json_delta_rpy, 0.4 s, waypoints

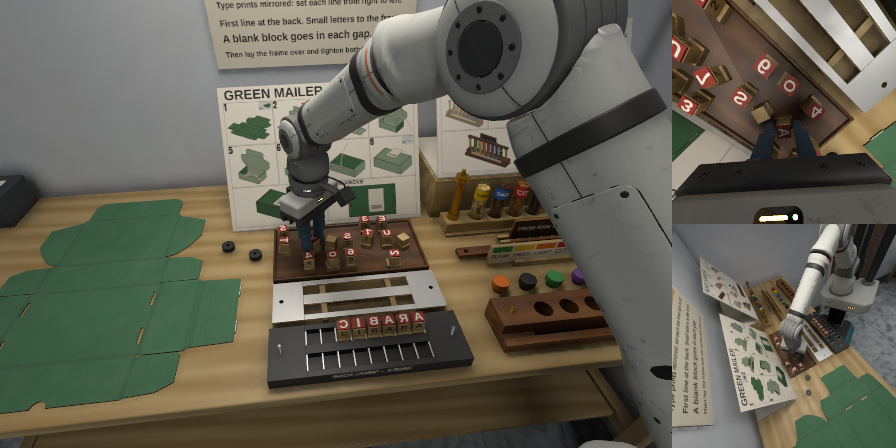R 675 -46 38, 0 0 -100, -21 98 0, 27. Base. Camera 226 261 521, 60 -49 -63, -64 -77 -1

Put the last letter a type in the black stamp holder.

{"arm": {"position": {"x": 0.0, "y": 0.0, "z": -6.0}, "rotation": {"roll": 0.0, "pitch": -0.1, "yaw": 0.0}, "grip": 0.00}, "base": {"forward": -0.2, "left": 0.0, "turn_left": 0.0}}
